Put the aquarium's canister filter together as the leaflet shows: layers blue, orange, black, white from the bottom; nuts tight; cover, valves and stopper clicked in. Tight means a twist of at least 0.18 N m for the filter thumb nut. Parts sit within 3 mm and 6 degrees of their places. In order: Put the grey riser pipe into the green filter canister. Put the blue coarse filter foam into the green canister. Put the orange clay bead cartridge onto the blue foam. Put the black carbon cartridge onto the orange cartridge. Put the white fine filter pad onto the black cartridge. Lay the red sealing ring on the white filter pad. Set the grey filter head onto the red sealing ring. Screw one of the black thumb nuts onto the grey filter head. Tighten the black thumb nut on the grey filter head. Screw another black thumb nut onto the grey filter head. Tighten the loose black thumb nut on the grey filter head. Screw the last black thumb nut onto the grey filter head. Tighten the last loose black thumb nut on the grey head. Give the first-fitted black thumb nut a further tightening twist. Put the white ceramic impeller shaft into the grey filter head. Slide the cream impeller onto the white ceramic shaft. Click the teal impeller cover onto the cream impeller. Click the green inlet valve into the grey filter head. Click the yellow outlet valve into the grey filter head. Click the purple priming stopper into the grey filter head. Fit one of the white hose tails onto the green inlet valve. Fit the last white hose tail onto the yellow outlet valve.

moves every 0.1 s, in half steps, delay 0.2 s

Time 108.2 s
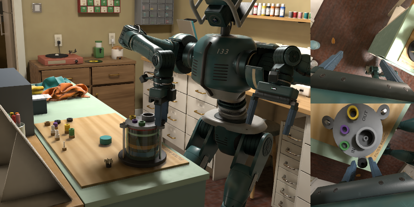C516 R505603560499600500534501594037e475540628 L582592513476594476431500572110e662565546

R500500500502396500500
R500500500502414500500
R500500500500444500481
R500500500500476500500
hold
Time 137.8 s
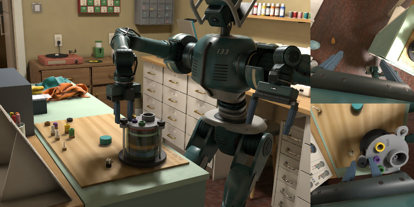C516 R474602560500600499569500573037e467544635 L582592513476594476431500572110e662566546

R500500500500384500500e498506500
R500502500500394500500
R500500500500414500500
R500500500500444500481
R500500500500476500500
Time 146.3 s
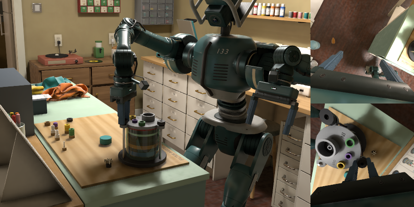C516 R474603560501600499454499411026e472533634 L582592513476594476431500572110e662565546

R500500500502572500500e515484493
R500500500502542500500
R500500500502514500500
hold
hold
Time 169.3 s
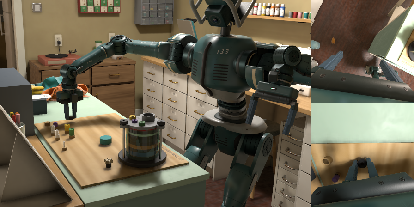C516 R405635665500600500572500569026e456557715 L582592513476594476431500572110e662566546

R572466431500440498500
R574468433500442498500e493484481
R574468433500442498500e492478477
R576466431500440498500
R574468433500442498500
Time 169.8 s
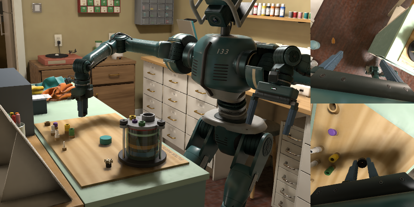C516 R426625646500600500523500597026e455553712 L582592513476594476431500572110e662565546

R572468433500442498500
R572468433500442500500
R572468433500442500500e490470441
R574468431500440498500
R572468433500442498500
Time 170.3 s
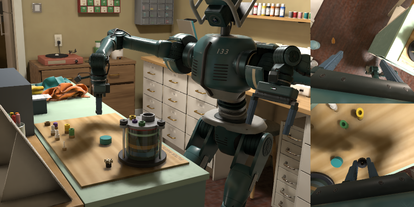C516 R446616627499600500467500594026e452547699 L582592513476594476431500572110e662566546

R574468433500442498500
R572468433500442498500
R574468433500442498500
R574468433500442498500e511476419
R574468431500440500500e517472418
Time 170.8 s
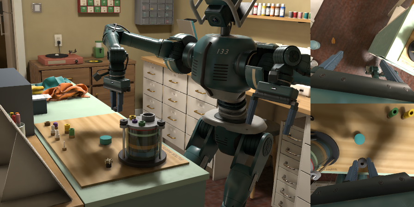C516 R464607611500600500425500566026e451542683 L582592513476594476431500572110e662566546

R572470433498442500500
R567474440498448498500
R555480450500456498500
R537494465500470500500
R521506480500484500500
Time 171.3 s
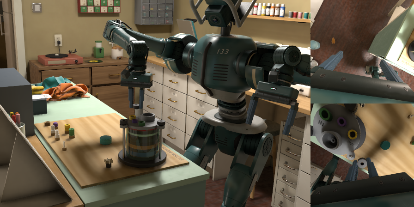C516 R486598591500600500401500512026e457536658 L582592513476594476431500572110e662565546

R509506492
R502502498498498500500
R500500500
hold
hold
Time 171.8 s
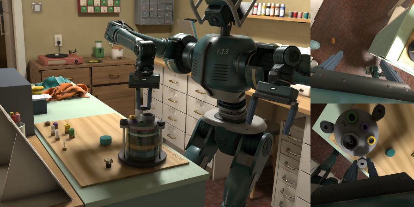C516 R490599588500600500400500501026e458537655 L582592513476594476431500572110e662565546

R500502502
R501504506498500500500
R499508504
R498514502
R500518500
R502516500500508500500
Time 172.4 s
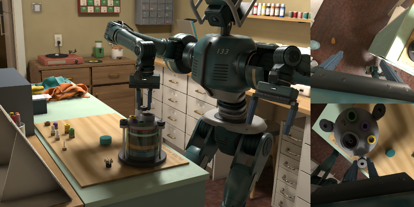C516 R490600588499600499400499501026e457537656 L582592513476594476431500572110e662566546

R500508500500550500500e504490499
R500502500500594500500e508480499
R500502500500612500500
R500502500500614500500e508480499
R500502500500616500500
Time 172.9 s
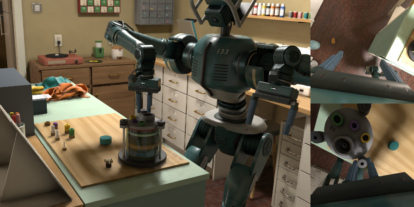C516 R490603588499600499407500538026e458536655 L582592513476594476431500572110e662566546

R500502500500618500500
R500502500500618500500e512476496
R500502500500618500500
R500502500500616500500
R500502500500616500500e514476498
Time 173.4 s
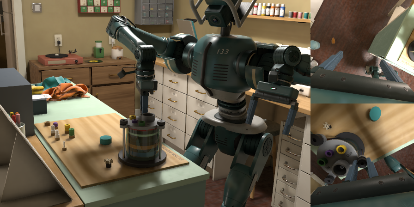C516 R490603588499600500503500600026e461529654 L582592513476594476431500572110e662565546

R500502500500616500500
R500502500500616500500e518472497
R500502500500618500500
R500502500502616500500
R500502500502618500500e523470494
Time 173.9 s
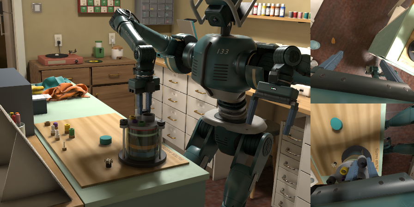C516 R490603588501600500586499552026e464524654 L582592513476594476431500572110e662566546

R500502500500616500500
R500502500500616500500
R498502500502614500500e531466491
R498502500502614500500
R498502500500616500500e519482495
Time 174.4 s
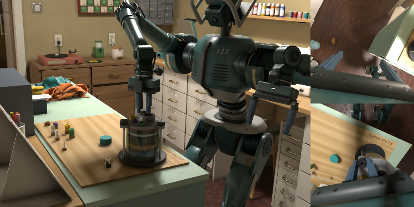C516 R490603588501600499584499445026e470516653 L582592513476594476431500572110e662566546

R498502500500616500500
R498502500502616500500e513490496
R498502500502616500500e502498500
R498502502502610500500
R498502502502576500500e517488493
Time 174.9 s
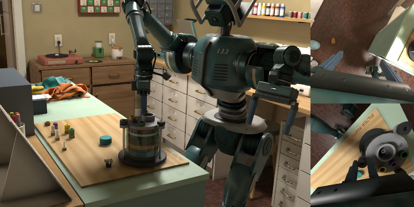C516 R490603588501600498489499401026e477510651 L582592513476594476431500572110e662565546

R498502502502538502500
R498502502502514500500
R498502500502504500500
hold
hold
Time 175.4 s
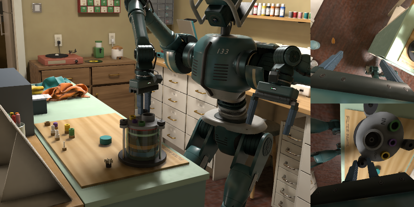C516 R490603588501600498435499424026e479508651 L582592513476594476431500572110e662565546

R498502502500498500511
hold
hold
hold
hold
hold
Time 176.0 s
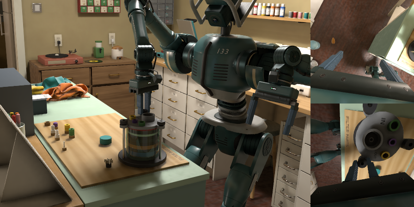C516 R490603588501600498434499425031e479508651 L582592513476594476431500572110e662565546

R502500498500472500500e478518504
R502500498500426500500e441552514
R500500500500396502500e438558517
R498500500498386502500
R500500500498384500500
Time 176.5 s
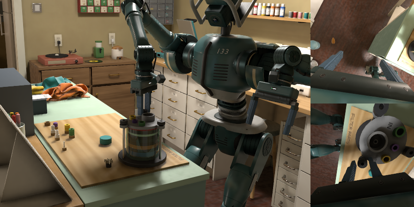C516 R490603588501600499457499410037e473513652 L582592513476594476431500572110e662565546

R500500500500384500500
R500500498498386502500
R502500498498384502500
R502500500500384500500e486524502
R500500500500384500500
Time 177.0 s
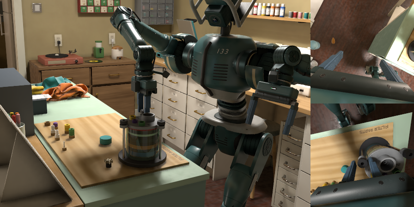C516 R490603588501600498561498421037e464523655 L582592513476594476431500572110e662565546

R498500500498384502500
R500500500498384502500
R502500500500386500500e490520500
R500500500500384500500
R500500500498382500500
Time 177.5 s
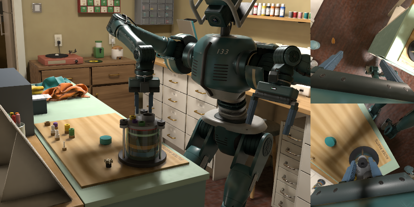C516 R490603588500600498598500520037e460531655 L582592513476594476431500572110e662566546

R500502500498384502500
R500502500500382502500e494518499
R500500500500384502500
R500500500500386500500
R500500500500382500500e496516499
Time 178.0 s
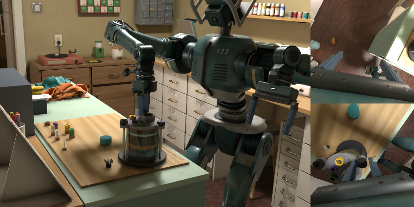C516 R490603588501600499525501597037e458537656 L582592513476594476431500572110e662565546

R500500498498394502500
R500500500498414502500
R500500502500442500481
R500500500500474500500
hold
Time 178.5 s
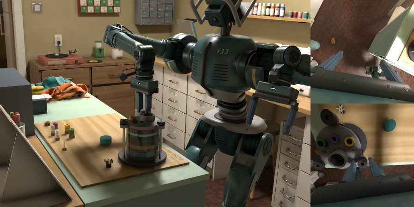C516 R490603588501600498429502570037e456541656 L582592513476594476431500572110e662566546

hold
hold
R500500500500500500491
R500500500500528500500
R500500500502574500500e504486499
R500500500502604498500
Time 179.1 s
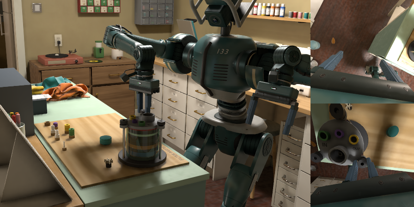C516 R490603588501600498424502565026e456542656 L582592513476594476431500572110e662566546

R500500500500616498500
R500500500500618498500e508478499
R500500500502618498500
R500500500502618498500
R500500500500618498500e508482499
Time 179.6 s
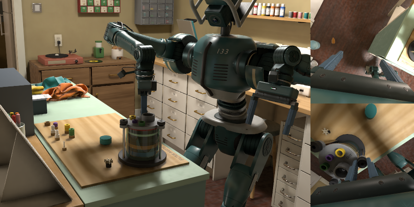C516 R490603588500600498506502600026e457537656 L582592513476594476431500572110e662565546

R500500500500616498500
R500500500502616498500e512476498
R500500500502618498500
R500500500502618498500
R500500500502616498500e512476498
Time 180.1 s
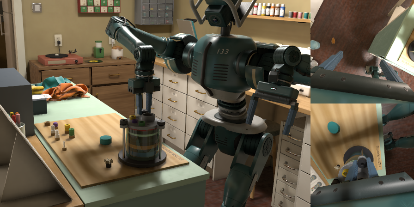C516 R490603588500600498592500539026e460532656 L582592513476594476431500572110e662566546

R500500500500618498500
R500500500500616498500
R500500500502616498500e518472497
R500500500500618498500
R500500500500614498500
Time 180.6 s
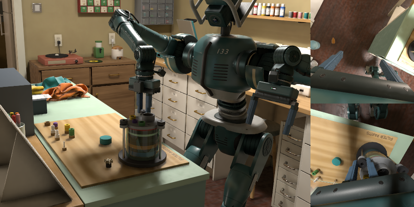C516 R490603588500600499567499426026e465523654 L582592513476594476431500572110e662566546

R498500500500616498500e523470494
R498500500500618498500
R498500500500610498500
R498500500502594498500
R498500500502566500500
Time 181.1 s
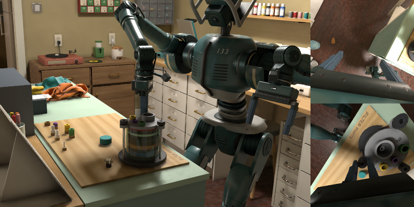C516 R490603588501600498464499407026e471515653 L582592513476594476431500572110e662565546

R498500500500532500500
hold
hold
R498500502500498500511
hold
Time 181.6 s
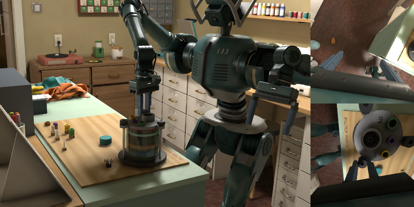C516 R490603588501600498430499429026e473513652 L582592513476594476431500572110e662565546

R500500500
hold
R502500500502492500500
R500500500500450500500
R500500500498406500500
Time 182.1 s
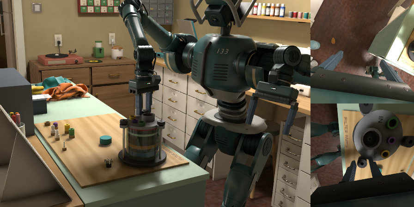C516 R490603588501600498431499428037e473513652 L582592513476594476431500572110e662565546

R500500500498388502500
R500502500500384502500
R500502500500386502500e480526503
R500500500498386500500
R500500500498382500500
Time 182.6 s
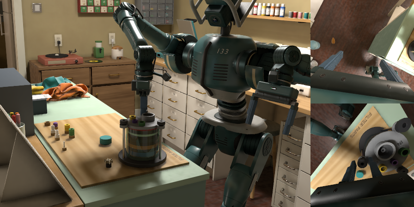C516 R490603588501600499505499400037e467520654 L582592513476594476431500572110e662565546

R500500500500382502500
R500500498500384502500
R500500498498384500500e488522502
R500500500498386500500
R500500502500382502500
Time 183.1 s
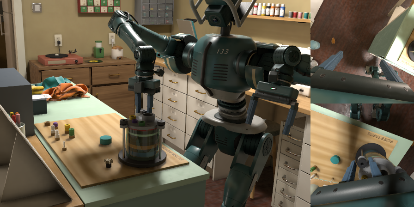C516 R490603588500600499592499460037e462528655 L582592513476594476431500572110e662565546

R500500500500382502500
R500500498498386500500
R500500500500384500500e492518501
R500500500500384502500
R502500500498384502500
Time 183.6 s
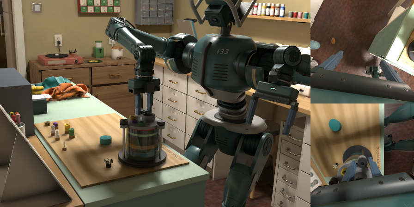C516 R490603588501600498577501564037e459534656 L582592513476594476431500572110e662565546

R500502500500388500500
R500500500500414500500
R500500500500442500481e498504500
R500500502500472500500
R500500500500492500500
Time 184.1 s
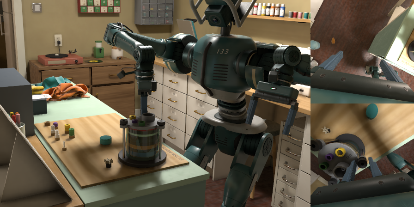C516 R490603588501600498481502598037e457539656 L582592513476594476431500572110e662565546

hold
R500500500500508500500
R500500500500550500491
R500500500500594500500
R500500500500612498500e508480499
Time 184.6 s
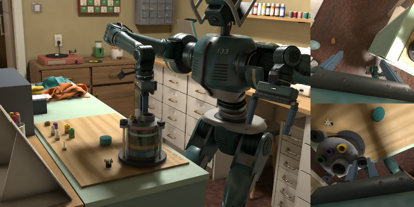C516 R490603588501600499475502597026e457539656 L582592513476594476431500572110e662565546

R500500500500614498500
R500500500502618498500
R500500500502618498500e510478498
R500500500502616498500
R500500500502616498500
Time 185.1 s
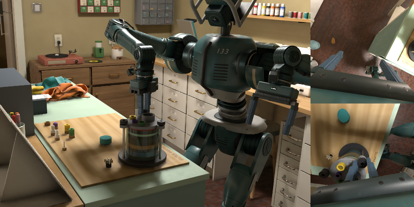C516 R490603588500600498569501572026e458535656 L582592513476594476431500572110e662565546

R500500500502618498500e512474498
R500500500502618498500
R500500500500616498500
R500500500500618498500e516474497
R500500500500618498500
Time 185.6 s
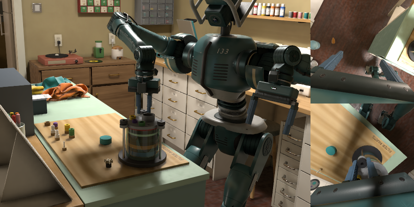C516 R490603588500600499592499460026e462527655 L582592513476594476431500572110e662565546

R500500500500616498500
R500500500500616498500e522472496
R500500500500616498500
R500500500500618498500
R500500500500614498500e527468493
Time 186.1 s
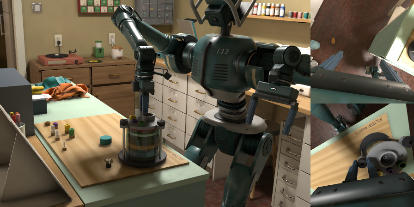C516 R490603588500600499516499401026e467520654 L582592513476594476431500572110e662566546

R500500500500588498500
R500500500500558498500
R500500500500528498500
hold
hold
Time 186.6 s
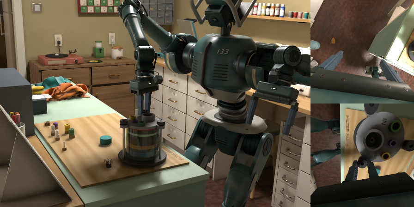C516 R490603588500600498431499427026e473513652 L582592513476594476431500572110e662566546

R500500500500500500511
hold
hold
hold
R500500500500492500500
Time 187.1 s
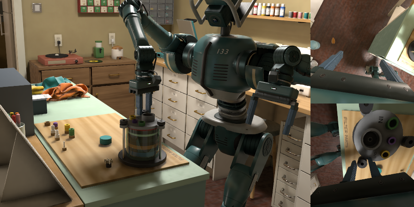C516 R490603588500600498430499429037e473513652 L582592513476594476431500572110e662566546

R500500500500450500500
R500500500500406500500
R498500500500388500500
R500500500500384502500
R500500500498384502500
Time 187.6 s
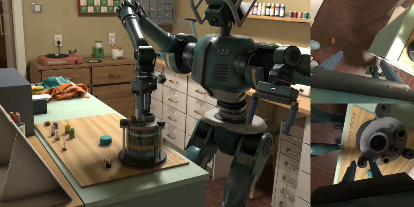C516 R490603588501600498461499408037e470516653 L582592513476594476431500572110e662566546

R500502500498384500500e481526505
R500502500500384500500
R500500500500386502500
R500500500498386502500
R500500500498382500500
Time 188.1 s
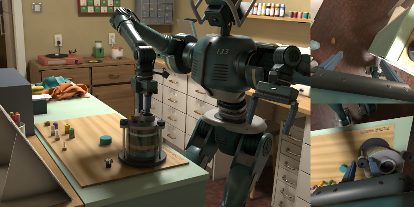C516 R490604588501600499573499431037e463526655 L582592513476594476431500572110e662565546

R500500500500382500500e488522502
R500500500500384502500
R500500500498384502500
R500500500500384500500
R500500500500384500500e492518501
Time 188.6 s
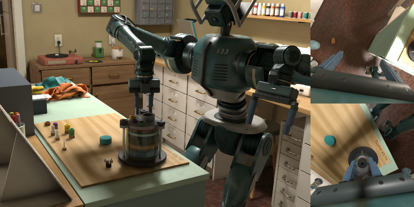C516 R490603588500600499597500525037e460531655 L582592513476594476431500572110e662565546

R500500500498384500500
R500500500498382502500
R500502500500388502500
R500500500500414500500
R500500498500442500481
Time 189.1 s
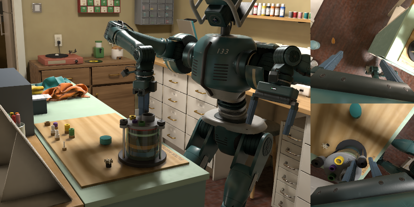C516 R490603588500600498510502600037e457539656 L582592513476594476431500572110e662565546

R500500500500470500500
hold
hold
R500500500500508500500e504490499
R500500500500548500491
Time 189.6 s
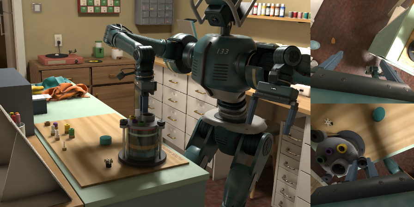C516 R490604588501600499473502596026e456540656 L582592513476594476431500572110e662565546

R500500500500594500500
R500500500500614500500
R500500500502616498500e508478499
R500500500502614498500
R500500500500618498500
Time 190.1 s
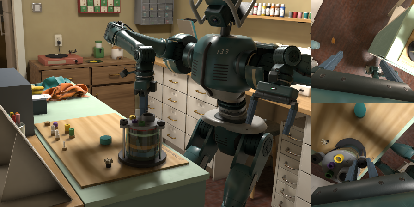C516 R490604588500600498531501595026e457537656 L582592513476594476431500572110e662566546

R500500500502618498500e510478498
R500500498502616498500
R500500498502614498500
R500500498500616498500e512476498
R500500498500618498500
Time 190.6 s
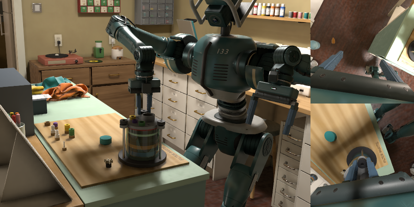C516 R490604588500600498599500514026e460531655 L582592513476594476431500572110e662566546

R500500498500616498500
R500500500500618498500e518472497
R500500500500616498500
R498500500500616498500
R498500500500616498500e522470496
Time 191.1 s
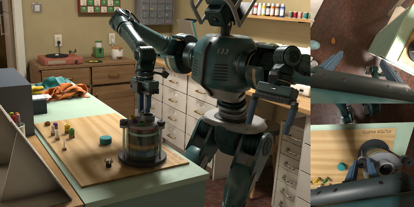C516 R490604588500600499556499417026e464524654 L582592513476594476431500572110e662565546

R498500500500616498500
R498500500500612498500
R498500500500588498500
R498500500502558498500
R498500500502530500500
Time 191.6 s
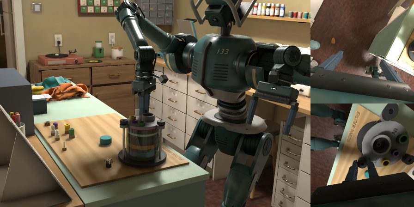C516 R490604588500600498453499412026e470516653 L582592513476594476431500572110e662565546

R498500502500510500500
hold
hold
R498500500500500500511
hold
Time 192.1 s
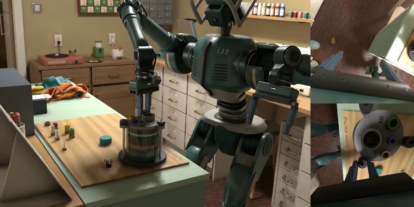C516 R490604588501600498430499429026e472514653 L582592513476594476431500572110e662565546

hold
hold
R502500502500490500500
R502500502500450500500
R500500500500406502500
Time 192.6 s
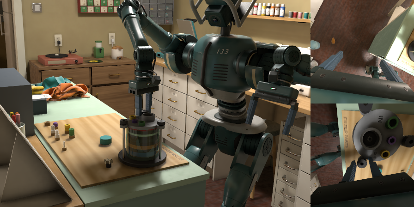C516 R490604588501600498431499428037e472514653 L582592513476594476431500572110e662565546

R498500498500388502500
R500500500500384500500e478528504
R500500500498384500500
R500500500498384502500
R500502500500384502500
